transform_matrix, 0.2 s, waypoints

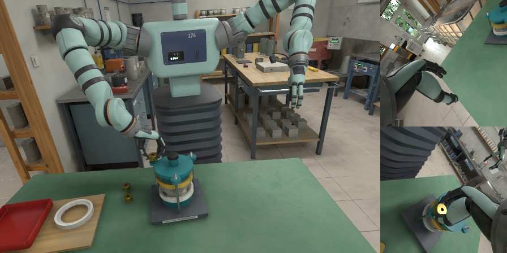R 425 -175 177, 0 0 -100, -25 97 0, 23, tips 14 22 104, 20 57 105, 5 57 105. L 415 307 303, 0 0 -100, -94 33 0, 55, tips 13 -5 105, 20 -74 106, 5 -73 105. Base. Camera 1092 -128 574, -90 11 -42, 15 99 -7
right matrix: -0.969 -0.248 0.003 0.425 -0.248 0.969 -0.003 -0.175 -0.002 -0.003 -1.000 0.177; gripper: 0.023; thumb: 0.014 0.022 0.104; index: 0.020 0.057 0.105; middle: 0.005 0.057 0.105
left matrix: -0.333 -0.943 -0.001 0.415 -0.943 0.333 0.001 0.307 -0.001 0.001 -1.000 0.303; gripper: 0.055; thumb: 0.013 -0.005 0.105; index: 0.020 -0.074 0.106; middle: 0.005 -0.073 0.105
base: 0.000 0.000 0.000

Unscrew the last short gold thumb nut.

right matrix: -0.745 -0.667 0.002 0.426 -0.667 0.745 -0.006 -0.174 0.003 -0.005 -1.000 0.177; gripper: 0.007; thumb: 0.012 0.036 0.100; index: 0.019 0.051 0.104; middle: 0.005 0.048 0.102
left matrix: -0.333 -0.943 -0.001 0.415 -0.943 0.333 0.000 0.308 0.001 0.001 -1.000 0.303; gripper: 0.056
